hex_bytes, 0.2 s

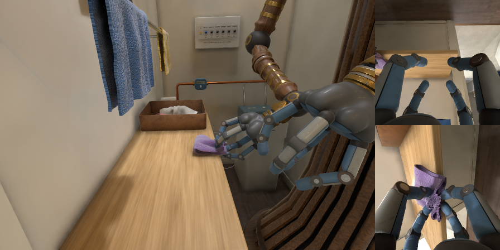R 114 333 617, -80 58 12, 30 57 -76, 32, tips 0 -30 176, 21 0 172, 1 22 173, -26 -1 175. L 186 218 324, -58 81 1, 56 41 -72, 70, tips 0 45 179, 45 0 179, 0 -45 179, -45 0 179. Base. Camera 1202, -1 36 93, 100 3 0

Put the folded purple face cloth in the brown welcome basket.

7FF7FE7EB8087F8803ECA80081E7F77E98017F67F77D87F981B8047F6800800800800800800A40800800800800800800800800800800800800800800800
